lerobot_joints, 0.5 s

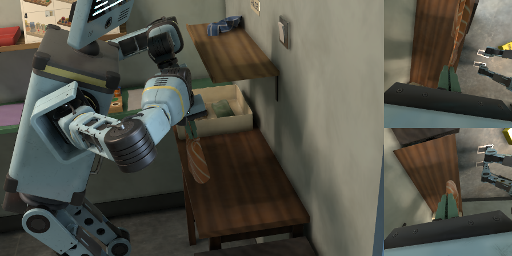R joints 135 66 -94 135 -77 76 156, 380 -212 283, 18 27 -95, -98 -3 -19, 3. L joints 122 22 -79 125 -92 90 12, 377 12 286, 25 -18 -95, -97 0 -25, 2. Torso joints 433. Base. Camera 252 -1578 994, 8 89 -45, 99 -13 -8
{"right_j1.pos": 135.2, "right_j2.pos": 65.9, "right_j3.pos": -94.2, "right_j4.pos": 134.7, "right_j5.pos": -76.9, "right_j6.pos": 76.3, "right_j7.pos": 156.4, "right_grip.pos": 3, "left_j1.pos": 122.1, "left_j2.pos": 22.3, "left_j3.pos": -79.3, "left_j4.pos": 124.5, "left_j5.pos": -91.9, "left_j6.pos": 90.0, "left_j7.pos": 11.6, "left_grip.pos": 2, "t1.pos": 433.2, "forward.pos": 0.0, "left.pos": 0.0, "turn_left.pos": 0.0}

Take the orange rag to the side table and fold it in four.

{"right_j1.pos": 134.6, "right_j2.pos": 65.9, "right_j3.pos": -94.3, "right_j4.pos": 132.3, "right_j5.pos": -76.8, "right_j6.pos": 76.7, "right_j7.pos": 155.0, "right_grip.pos": 5, "left_j1.pos": 121.8, "left_j2.pos": 21.4, "left_j3.pos": -79.0, "left_j4.pos": 123.3, "left_j5.pos": -90.9, "left_j6.pos": 90.0, "left_j7.pos": 15.2, "left_grip.pos": 0, "t1.pos": 433.2, "forward.pos": 0.0, "left.pos": -0.1, "turn_left.pos": 0.0}
